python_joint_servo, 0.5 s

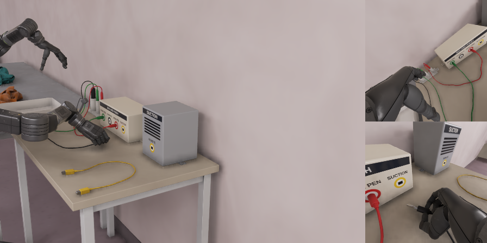R joints 92 59 -94 113 -140 82 -47, 560 -307 13, 45 23 -86, 45 -89 0, 4, tips 18 32 106, 19 58 108, 6 44 67, -10 41 60, -21 40 54. L joints 132 27 -83 93 90 -97 66, 472 74 308, 0 0 -100, -100 0 0, 96, tips 15 12 123, 21 -106 124, 4 -106 125, -13 -107 122, -28 -104 102. Torso joints 241. Base. Camera -140 -2013 702, 53 79 -31, 83 -55 2
right.servo_j([1.613, 1.038, -1.635, 1.979, -2.452, 1.426, -0.817])
right.gripper.move(0.004)
right.move_thumb(0.018, 0.032, 0.106)
right.move_index(0.019, 0.058, 0.108)
right.move_middle(0.006, 0.044, 0.067)
right.move_ring(-0.010, 0.041, 0.060)
right.move_little(-0.021, 0.040, 0.054)
left.servo_j([2.297, 0.479, -1.452, 1.632, 1.571, -1.687, 1.152])
left.gripper.move(0.096)
left.move_thumb(0.015, 0.012, 0.123)
left.move_index(0.021, -0.106, 0.124)
left.move_middle(0.004, -0.106, 0.125)
left.move_ring(-0.013, -0.107, 0.122)
left.move_little(-0.028, -0.104, 0.102)
torso.move(0.241)
base.move(0.000, 0.000, 0.000)

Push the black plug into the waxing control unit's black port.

right.servo_j([1.693, 0.828, -1.562, 1.986, -2.333, 1.786, -0.631])
right.gripper.move(0.000)
right.move_thumb(0.018, 0.034, 0.106)
right.move_index(0.020, 0.053, 0.105)
right.move_ring(-0.010, 0.041, 0.059)
right.move_little(-0.021, 0.040, 0.055)
